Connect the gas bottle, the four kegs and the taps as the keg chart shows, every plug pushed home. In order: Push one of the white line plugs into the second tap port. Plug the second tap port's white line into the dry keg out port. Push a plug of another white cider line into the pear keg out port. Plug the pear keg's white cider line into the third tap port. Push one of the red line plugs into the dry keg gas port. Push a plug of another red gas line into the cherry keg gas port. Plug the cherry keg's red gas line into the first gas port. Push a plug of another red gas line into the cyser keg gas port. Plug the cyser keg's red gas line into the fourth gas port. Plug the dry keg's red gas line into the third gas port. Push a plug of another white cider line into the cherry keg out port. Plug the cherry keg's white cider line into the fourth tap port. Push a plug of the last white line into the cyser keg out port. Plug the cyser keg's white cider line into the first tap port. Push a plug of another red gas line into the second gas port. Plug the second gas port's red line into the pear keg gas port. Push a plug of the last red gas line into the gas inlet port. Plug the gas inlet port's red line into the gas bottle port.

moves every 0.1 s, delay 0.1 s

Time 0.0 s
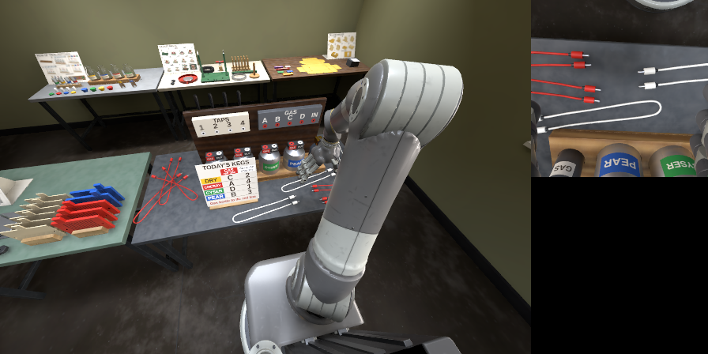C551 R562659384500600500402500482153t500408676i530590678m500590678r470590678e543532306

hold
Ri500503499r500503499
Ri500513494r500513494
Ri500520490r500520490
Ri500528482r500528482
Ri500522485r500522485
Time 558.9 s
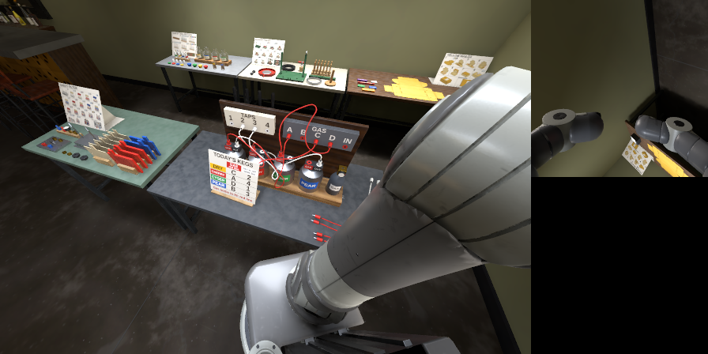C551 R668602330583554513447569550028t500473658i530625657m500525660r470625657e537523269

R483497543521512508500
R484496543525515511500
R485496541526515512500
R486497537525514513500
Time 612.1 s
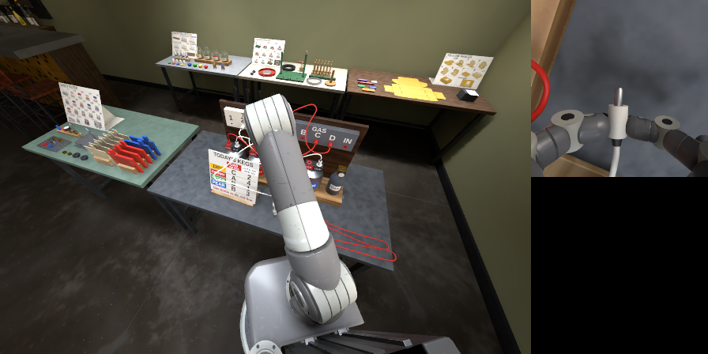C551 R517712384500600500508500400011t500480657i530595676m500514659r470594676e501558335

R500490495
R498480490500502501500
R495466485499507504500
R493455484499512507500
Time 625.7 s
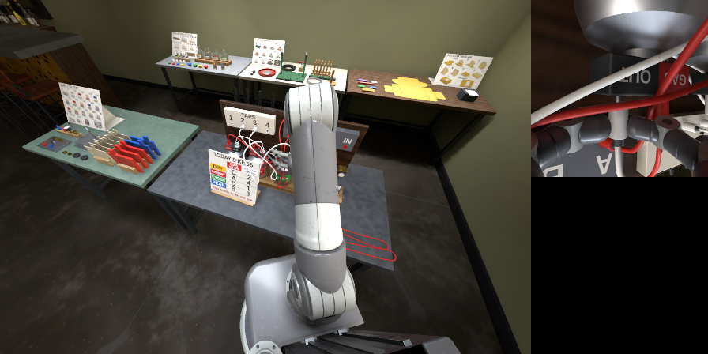C551 R533667426480535591402498479011t500481656i530594677m500515660r470594676e522551334

hold
hold
Rm500477486r500501500
R500501500499501501500t500509495i500508496m500483490r500508497
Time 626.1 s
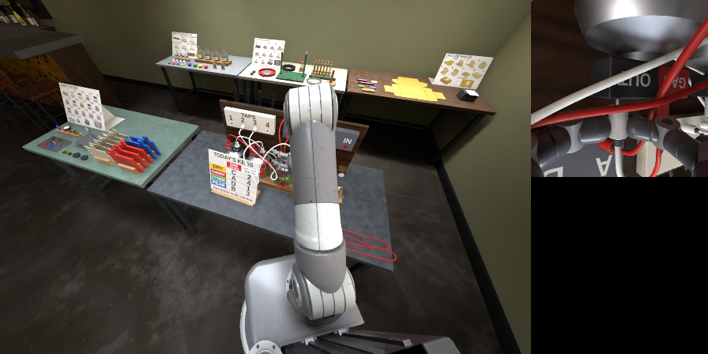C551 R533667426480536591402498479011t500481656i530594677m500515660r470594676e522551334

R500501499493501501500t500502499i500520488m500496497r500520489
R500500499486502501500t500497501i500522487m500505500r500522487
R500500499483503500500t500496501i500518488m500506500r500519487
R499499499483503500500t500496501i500519485m500506500r500514489
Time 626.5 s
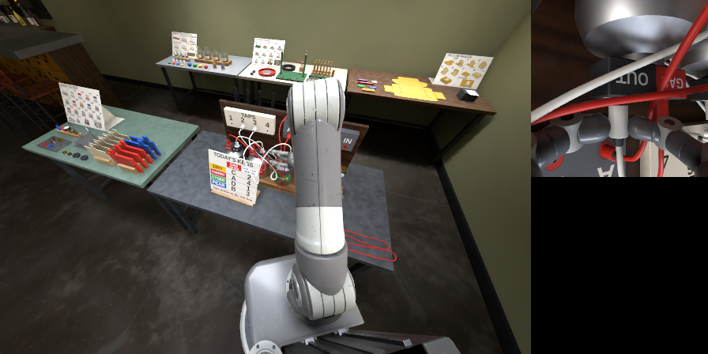C551 R533667425481548586402495481015t500479657i530613666m500518660r470614665e523547329

R499498499483502500500t500497501i500511491
R501497500484502500500t500498501i500506495m500501500
R502498500490502500500m500499500
R501499500496501500500t500499501i500499501
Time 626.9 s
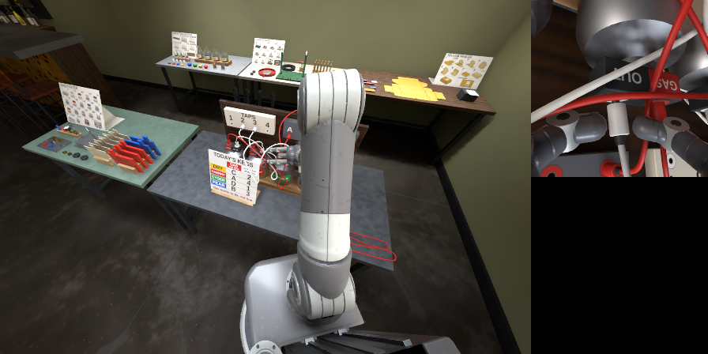C551 R533667425484567573401492486023t500476658i530626656m500522660r470624657e526541321

hold
Rt500504500m500496500
Rt500506499m500495500
Rm500495500
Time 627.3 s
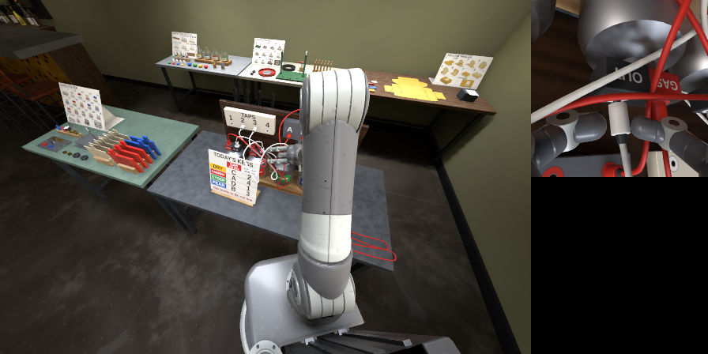C551 R533667425484568572401491486020t500477658i530625657m500520660r470624657e526540320

Rt500504500m500501500
Rt500499499m500499499
Rt500504497i500498502m500490495r500497503
Rt500509494i500494505m500481490r500493506
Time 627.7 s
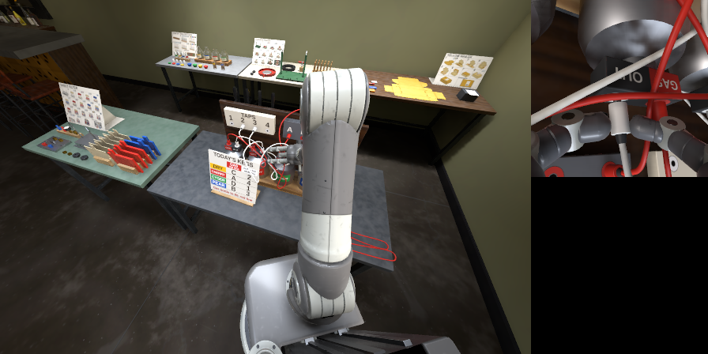C551 R533667425484568572401491486015t500480658i530625657m500518660r470624657e527540320

Rt500513492i500491508m500476486
Rt500514492i500492507r500492506
R500499500i500492506r500492506
R500497500t500515492i500492506m500479488r500492506
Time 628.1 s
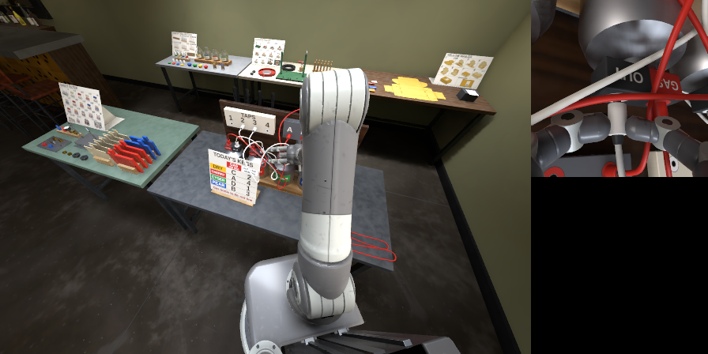C551 R533667425484568572401491486011t500480658i530615665m500514659r470615665e527540320

R500493500i500494504r500492505
R500488500i500498501m500478488r500492505
R500484500t500515491m500478487r500492505
R500484500i500502499r500492505
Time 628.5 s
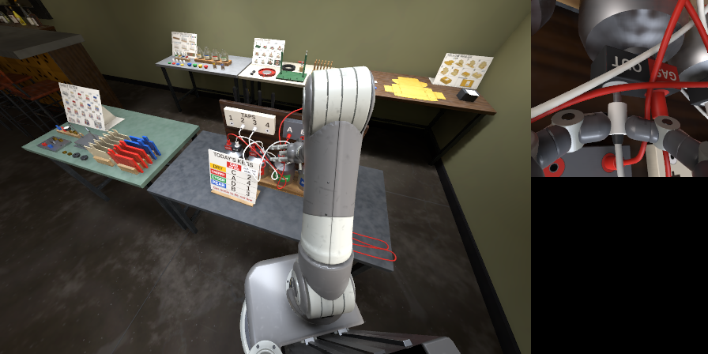C551 R533663425484568572401491486011t500480658i530604673m500514659r470605671e528538317

R500484500r500492504
R501487499
R500492499
R500498500r500497501
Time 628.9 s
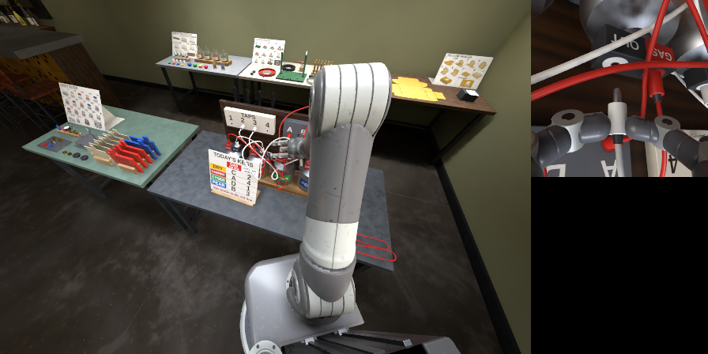C551 R533657425484568572401491486011t500480658i530606671m500514659r470598675e529535313

hold
hold
R500492495501498498500
R499483490502494494500
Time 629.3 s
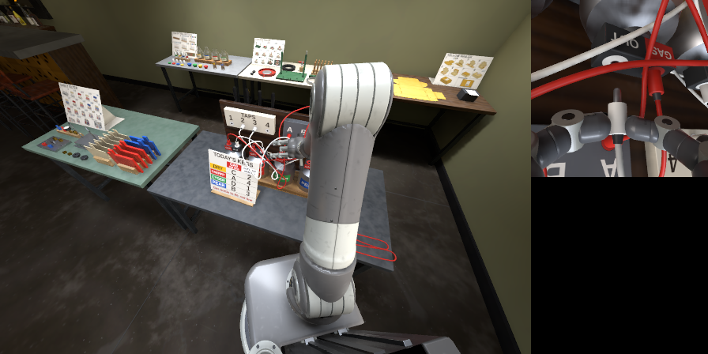C551 R533656424484568572401493485011t500480658i530607671m500514659r470595676e529534311

R499476487504489489500
R500474488506485485500
R498475492508483482500
R495476495508483481500
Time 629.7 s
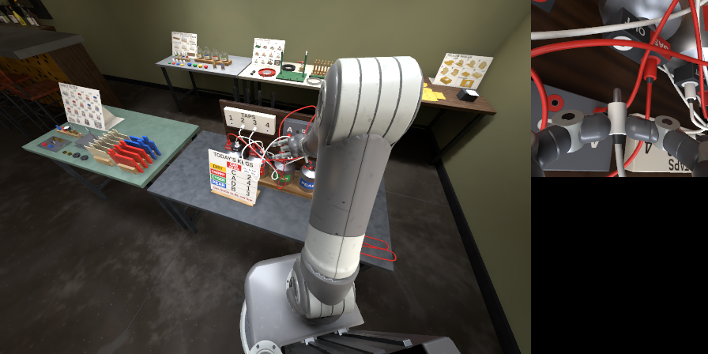C551 R533646420483565574406512468011t500480658i530607671m500514659r470595676e529530303

R492478496508483481500
R489478497509483481500
R485479498509484481500
R480480498509485481500
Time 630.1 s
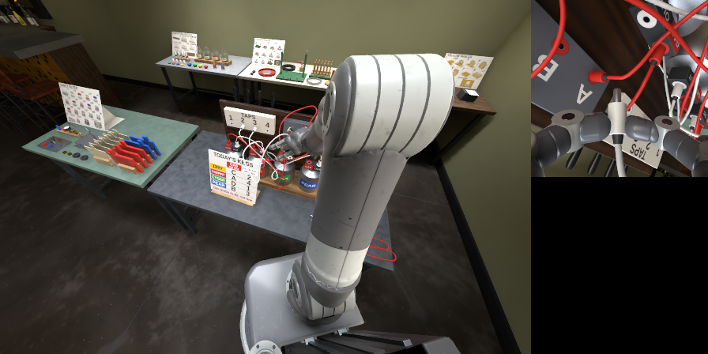C551 R529636418482561577426543449011t500480658i530607671m500514659r470595676e529527294

R474480499508485481500
R472480500508485481500
R470480501508484481500
R467482502508484480500
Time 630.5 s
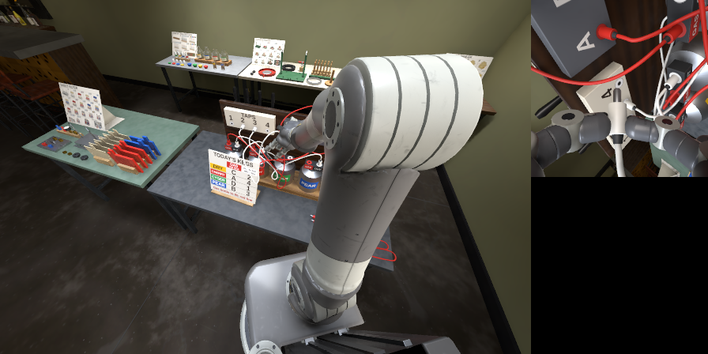C551 R517628418481557580456568442011t500480658i530607671m500514659r470595676e527525287

R466485503507484480500
R466488504506484480500
R468491506506484480500
R470496507506484480500
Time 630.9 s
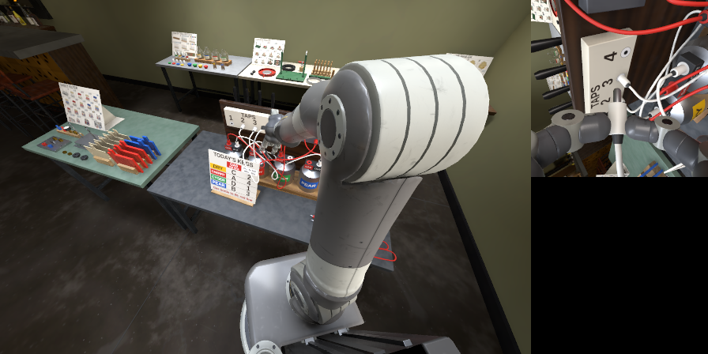C551 R501621420478555581499583444011t500480658i530607671m500514659r470595676e524525284

R476505510506484480500
R482512513506483480500
R491522517506483481500
R499531521507484481500
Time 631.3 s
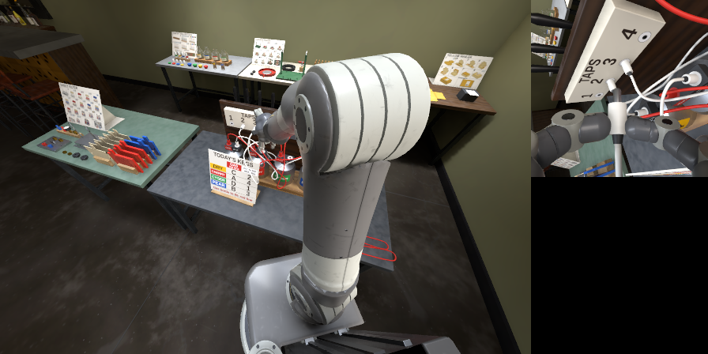C551 R493624425476555580534582454011t500480658i530607671m500514659r470595676e520527289

R505538523507487484500
R507539523506490487500
R508534520504493492500
R507527516502497496500
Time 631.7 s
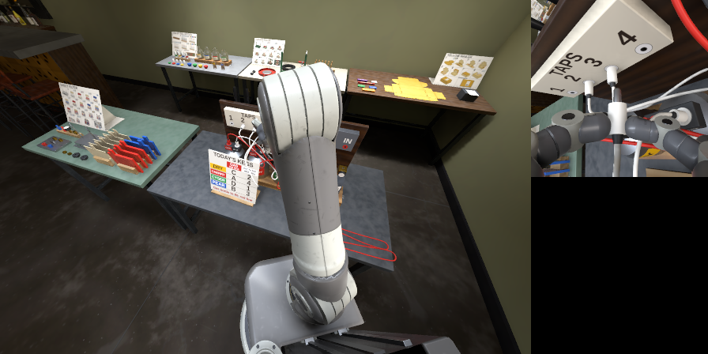C551 R495640435473554580560574470011t500480658i530607671m500514659r470595676e510534305

R507522514
R505520514
R504518513
R502516511500500500500
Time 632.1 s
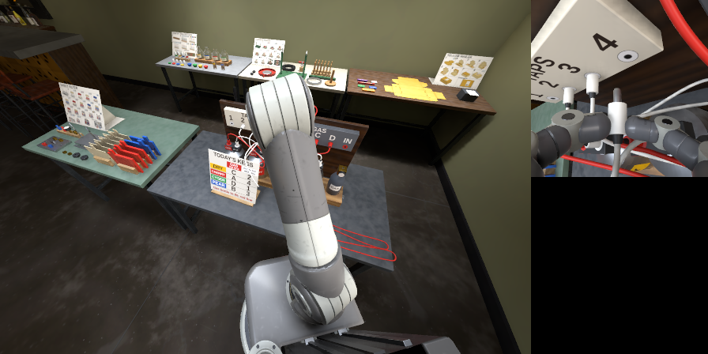C551 R497650441473554580561573471011t500480658i530607671m500514659r470595676e505542317

R501511509
R501508506
R501504503
hold
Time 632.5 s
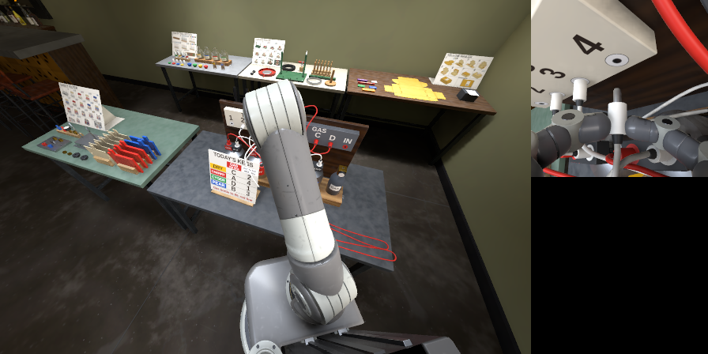C551 R497655445473554580562573471011t500480658i530607671m500514659r470595676e503546322

hold
R500500500
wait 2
R502500505500499499500
R504500511
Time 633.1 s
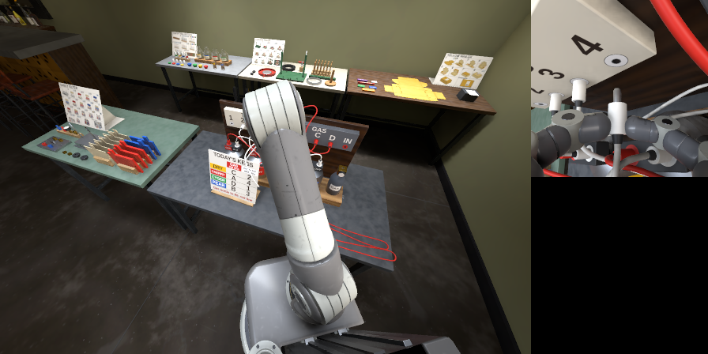C551 R498655446473554580562573471011t500480658i530607671m500514659r470595676e503547323

R505500514500499499500
R505500514
R504500510
R503500507
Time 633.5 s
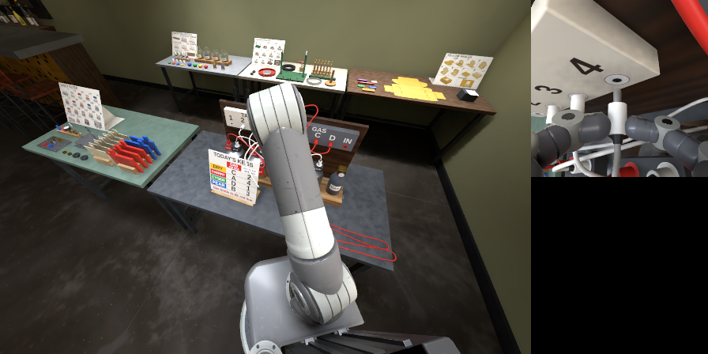C551 R499655451473554580563572472011t500480658i530607671m500514659r470595676e504548326

R503499506
R502499506
R501500506
R501500505
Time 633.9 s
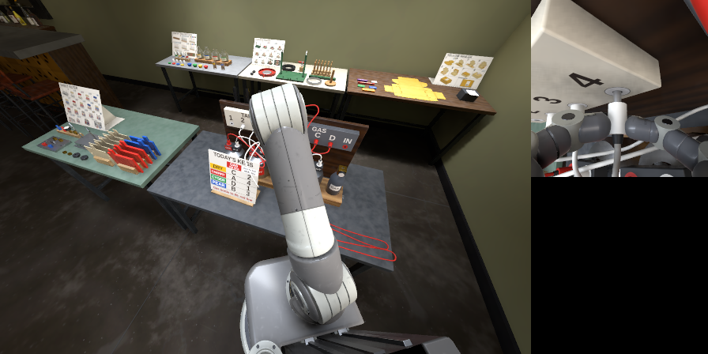C551 R500655454473554580563572472011t500480658i530607671m500514659r470595676e505550328

R502500505
R502500506
R502500505
R501500503
